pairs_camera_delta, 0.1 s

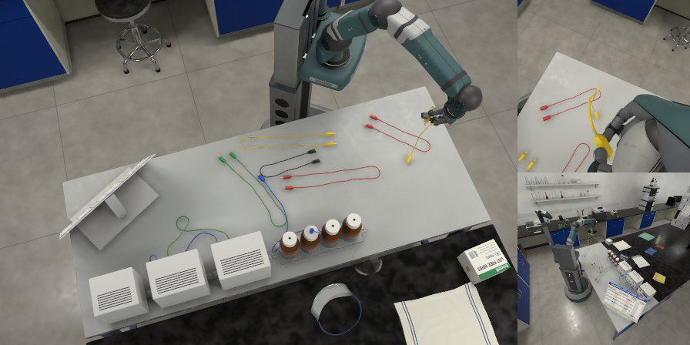R 547 -174 1783, -68 16 71, 73 20 65, 3, tips 18 34 107, 18 59 108, 6 45 62. Base. Camera 1943, -3 -41 -91

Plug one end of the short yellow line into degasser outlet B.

position x=-10 y=-10 z=-30 rotation rx=-1.1 ry=-2.6 rz=-16.3 grip=-3 thumb thumb_x=+0 thumb_y=+9 thumb_z=-4 index index_x=+2 index_y=-10 index_z=-5 middle middle_x=+0 middle_y=+0 middle_z=+1 | base forward=+0 left=+0 turn_left=+0.0
